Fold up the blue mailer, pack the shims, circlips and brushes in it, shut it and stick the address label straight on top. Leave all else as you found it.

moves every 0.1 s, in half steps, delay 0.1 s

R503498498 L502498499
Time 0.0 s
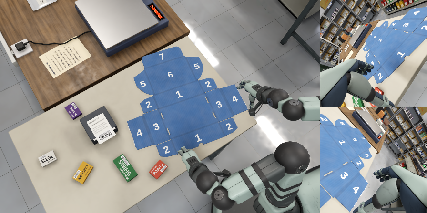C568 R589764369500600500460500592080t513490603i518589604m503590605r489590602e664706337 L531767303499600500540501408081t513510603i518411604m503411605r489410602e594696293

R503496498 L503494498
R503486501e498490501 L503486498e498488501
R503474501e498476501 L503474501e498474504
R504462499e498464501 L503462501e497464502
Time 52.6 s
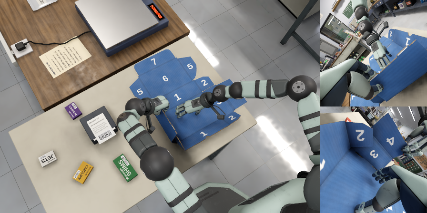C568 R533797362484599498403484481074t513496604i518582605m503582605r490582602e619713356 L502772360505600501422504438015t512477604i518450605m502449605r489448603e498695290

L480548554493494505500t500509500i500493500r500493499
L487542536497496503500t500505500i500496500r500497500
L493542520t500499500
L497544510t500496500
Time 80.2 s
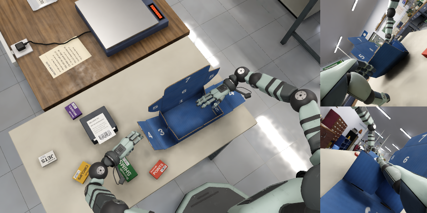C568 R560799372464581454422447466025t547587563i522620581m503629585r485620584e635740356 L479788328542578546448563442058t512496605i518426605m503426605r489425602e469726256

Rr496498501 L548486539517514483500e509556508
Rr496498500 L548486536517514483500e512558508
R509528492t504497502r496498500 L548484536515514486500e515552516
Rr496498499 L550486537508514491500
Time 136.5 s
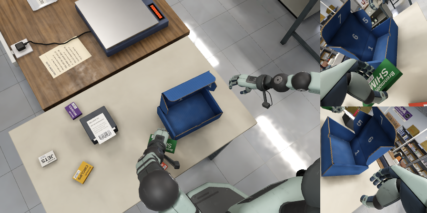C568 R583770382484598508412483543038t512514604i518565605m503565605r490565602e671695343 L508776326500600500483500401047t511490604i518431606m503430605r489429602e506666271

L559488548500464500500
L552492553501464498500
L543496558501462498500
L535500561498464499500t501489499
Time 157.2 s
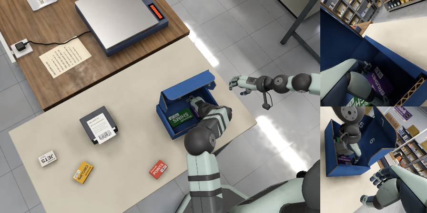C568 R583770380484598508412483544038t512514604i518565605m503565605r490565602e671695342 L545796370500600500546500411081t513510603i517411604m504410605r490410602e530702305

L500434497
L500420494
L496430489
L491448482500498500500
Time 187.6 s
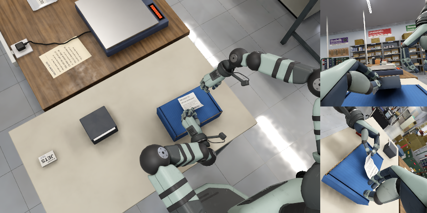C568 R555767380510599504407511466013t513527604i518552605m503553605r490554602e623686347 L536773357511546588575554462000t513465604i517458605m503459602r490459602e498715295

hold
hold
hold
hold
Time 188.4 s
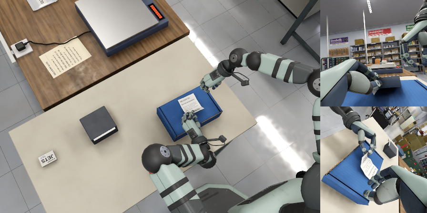C568 R555767380510599504407511466013t513527604i518552605m503553605r490554602e623686347 L536775356511546588575554462000t513465604i517458605m503459602r490459602e499716295

L500498497
hold
R498500496
R485506493 L501498496500498500500
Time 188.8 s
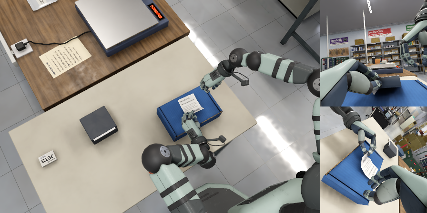C568 R554767380510599504407511466013t513527604i518552605m503553605r490554602e623686347 L535775356511546588575554462000t513465604i517458605m503459602r490459602e499716295

R467512490 L502498494500496500500
R451518487 L500500494500496500500
R442524482 L498500493500496500500
R442522482
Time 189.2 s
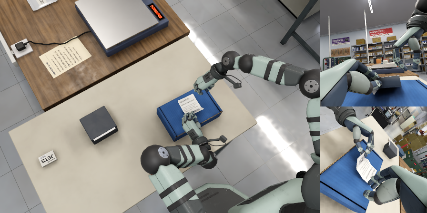C568 R545771378510599504407511465013t513527604i518552605m503553605r490554602e615690347 L535775355508547588576554464000t513465604i517458605m503459602r490459602e497718295

R449520483
R460524485
R474526488
R488516492 Lt500491497m500503499
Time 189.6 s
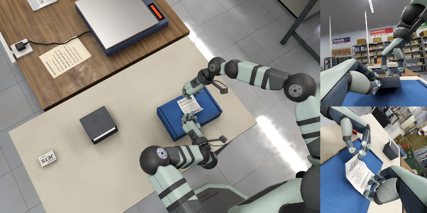C568 R535776375510599504407511466013t513527604i518552605m503553605r490554602e607696347 L535775355508547588576554464000t513465604i517458605m503459602r490459602e497719294

hold
hold
hold
R500506497 L501498498
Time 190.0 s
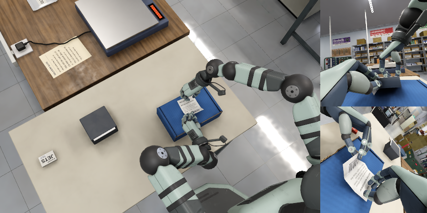C568 R535777374510599504407511466013t513527604i518552605m503553605r490554602e607696347 L535775355508547588576554464000t513465604i517458605m503460603r490459602e497719294

R498516496
R500520494
R500518494
R500512494
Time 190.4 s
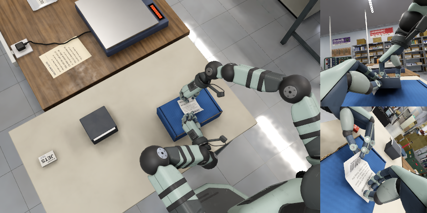C568 R534781374509599504407510466012t513527604i518551605m504552605r490554602e606698347 L535775355508547588576554464000t513466604i517458605m503459603r490459602e497719294

Ri500502501m500501501
Ri500503501
Ri500504501m500502501
R504508498 Lt500492497i500505498
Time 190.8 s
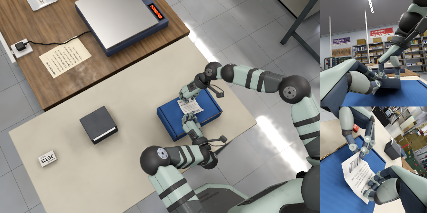C568 R534781374509600504407510466011t513526604i518550604m504551604r490554602e606698347 L535775355508547588576554464000t513466604i517458605m503459603r490459602e497719294

Ri500505502m500503502 Lt500497499i500502499m500501499
Ri500506502 Lt500501500i500499500m500499500
Rm500504502 L501500498r500499500
Ri500506501 Lt500501500i500499500m500499500r500498500
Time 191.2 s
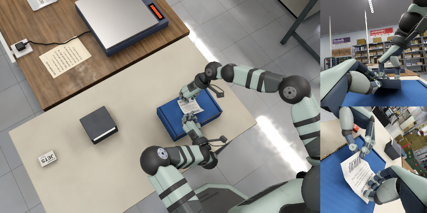C568 R534781374509600504407510465012t513526604i518551605m504552605r490554602e606698347 L536775355508547588576554464000t512466604i518457605m503458603r490459602e497719295

Lt500502500i500499500m500499500
Ri500506501 Lt500504500i500497500m500496500r500496500
Ri500506502m499503502 Lt500509500i500492500m500492501r500492500
Ri500506502 Lt501514500i500489500m500488501r500491500
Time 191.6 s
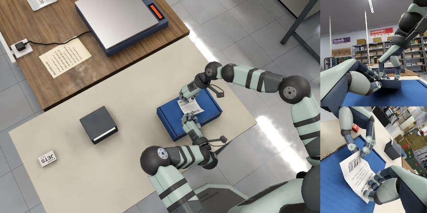C568 R534781374509600504407510465012t513526604i517551605m503552605r490554602e606698347 L536775355508547588576554464003t512469603i518453605m503454603r490454602e497719295

Ri500507502m499504502 Lt501516500i500489500m500489501r500488501
Lt502515500m500493501
Lt502511500r499495500
Ri501507501 Lt502507501m501498501
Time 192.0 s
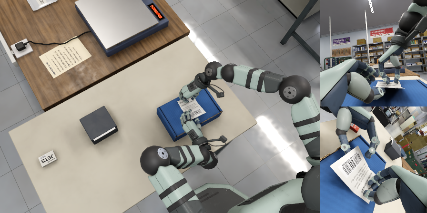C568 R534781374509600504407510465013t513526604i517552605m503552605r490554602e606698347 L535775355508547588576554464029t511484603i518443605m503443605r490443602e498719295

Rm500504501 L500500494t503504501
Lt503501501
Ri501507502 L501504493t502499501
Rm500504502 L502506491t502498500
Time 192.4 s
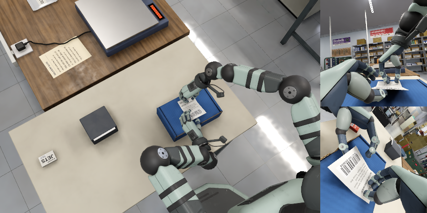C568 R534781374509600504407510465014t513526604i518553605m503553605r490554602e606698347 L535775354508546588576554464031t513486605i518442605m504442605r489442602e498719295

Ri500507502 L502508488t500496500
L502508488t499494500
L505506485
Ri500506501 L506504481t499496500
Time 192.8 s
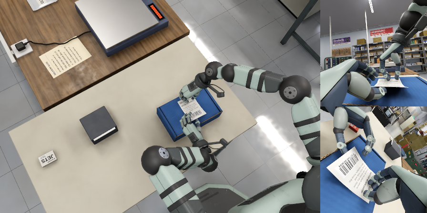C568 R534780374509600504407510466014t513526604i518553606m503554605r490554602e606698347 L536777352508547588576554464026t513481605i518442605m504442605r489442602e498720295

Rm500502501 L509504477
L511500475
L497492476e485504493
L477486478
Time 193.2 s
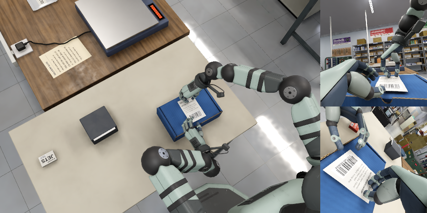C568 R534780374509600504407510466014t513526604i518553605m503553605r490554602e606698347 L537777347508547588576554464024t513479605i518442605m504442605r489442602e497722294

L462488483
L455490491
Ri499506501 L454496498
L456502502
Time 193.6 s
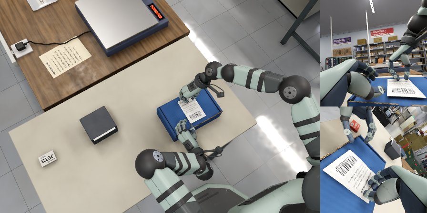C568 R534780374509600504407510466014t513526604i518553605m503553605r490554602e606698347 L528775344508547588576554464024t513479605i518442605m504442605r489442602e493715291

L468512504
R504508495m501502501 L479522503
R509510487 L487526502
R516510475 L494524500
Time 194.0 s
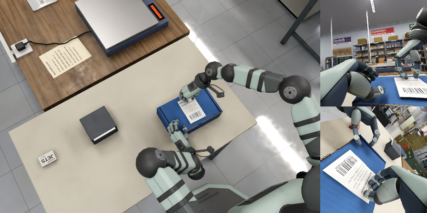C568 R534780373509600504407510466014t513526604i517554605m504553605r490554602e606698347 L522779345508547588576554464024t513479605i518442605m504442605r489442602e495714293

R521510466e517492504 L498514499
R523510464i501504501m500501501
R520512467i501503501m499501501 Lt496503500
R520512467i501502501m499499500 Lt495504500
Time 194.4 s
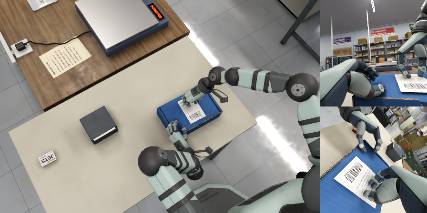C568 R538780367508600505406509466015t513526604i516555605m504554606r490554602e611694347 L522781345508546588576554465021t516476604i518442605m504442605r489442602e496715293

R521512466i501502501
R521512466i502501501 Lt494505501
R521510466 Lt493505501
R523510467i502501501 Lt493506501
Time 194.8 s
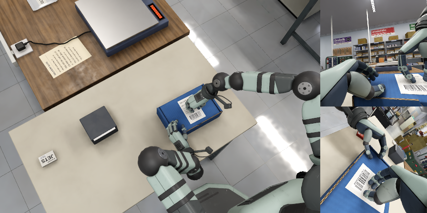C568 R541781361509600504407510466014t513526604i518553606m503553606r490554602e614690347 L522780345508546588576554465022t515477604i518442605m504442605r489442602e496715293

R522510468m500501500 Lt492506500
R522510468
R522510468 Lt491507500
R520510470i500503501
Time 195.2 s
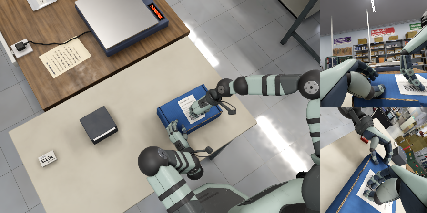C568 R545781355509600504407510466013t513526604i518552606m503553605r490554602e617688346 L522780346508546588576554465022t515477604i518442605m504442605r489442602e496715293

R513508479 Lt491508501
Lt491508501
R504508495i500504501 Lt490508501
Lt490509500
R504506495t500498500i500506501m501501500r500501500 L500504500t490511500i500498500m500498500r500498500
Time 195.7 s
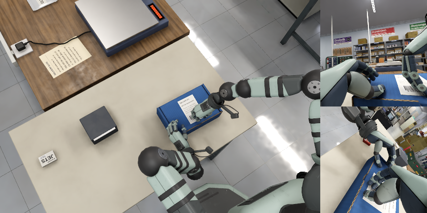C568 R546781353509600504407510466013t513526604i518552606m503553605r490554602e618687346 L522780346508546589576554465022t514477605i518442605m504442605r489442602e496715293

R504494498t500495500i501510500m501506500r500504500 L498492499t490515499i500495500m500495500r500495500
R506476500t500492500i501514499m501510499r500508500 L498478496t490520499i500492500m500492500r500492500
R513454503t500490500i500513499m500510500r500510500 L491460489t491521498i500492500m500492500r500491500
R523444507t500489500m499510500r500511500 L482448484t495517498
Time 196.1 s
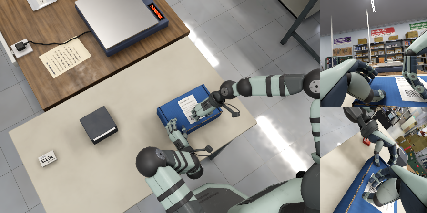C568 R548777354510599504407511466032t513519604i518565605m504562605r490561603e620683344 L521776345508547588576554464047t506494604i518435605m504435605r489434602e493711290

R537452516 L473450479t503502500i500497500
R547466525i500501500 L464464474t508492501
R564478536e553496503 L449478470t507490501
R577484545t500499500 L436486467
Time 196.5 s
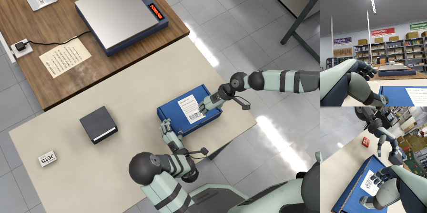C568 R558768359510599504407511466044t513511604i518568605m503568605r490568602e630679343 L512767340508547588576554464048t511493604i518432605m504432605r489431602e491699285

R586486547 L442488469
R586486544 L457490474
R572488535 L475494484t501499501
R553490527
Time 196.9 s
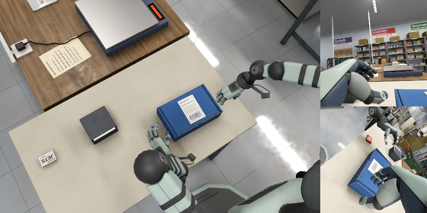C568 R575766369509599504407510466045t513511604i518568605m503568605r490568602e643678342 L502765335508547588576554464045t512490604i518432605m504432605r489431602e495692285

R527494515
R507498504
hold
hold
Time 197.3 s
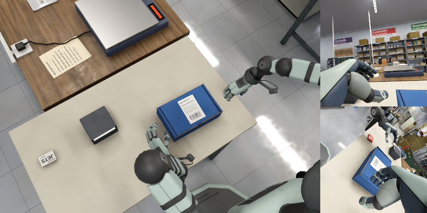C568 R579765371510599504407511466045t513511604i518568605m503568605r490568602e645678342 L502765335508547588576554465045t512489605i518432605m504432605r489431602e495692285

hold
hold
L503500497
R497500497
hold
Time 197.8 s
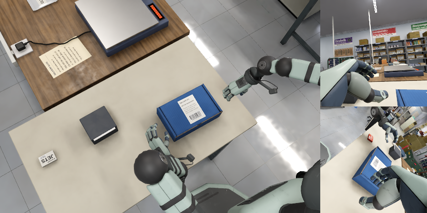C568 R579765371510599504407511466045t513511604i518568605m503568605r490568602e644678342 L502766335508547588576554465045t512489605i518432605m504432605r489431602e495692285

R500498497
hold
hold
hold
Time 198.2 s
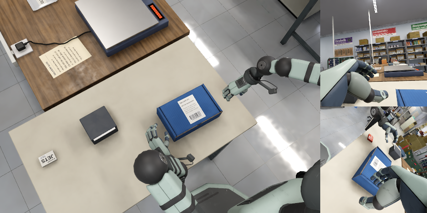C568 R579765371510599504407511466045t513511604i518568605m503568605r490568602e644678342 L502766335508547588576554465045t512489605i518432605m504432605r489431602e495692285

hold
hold
hold
hold
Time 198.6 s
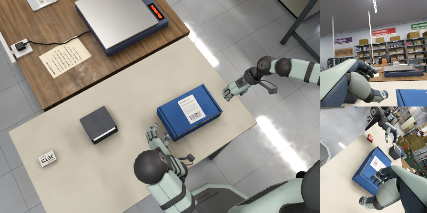C568 R579765371510599504407511466045t513511604i518568605m503568605r490568602e644678342 L502766335508547588576554465045t512489605i518432605m504432605r489431602e495692285

done
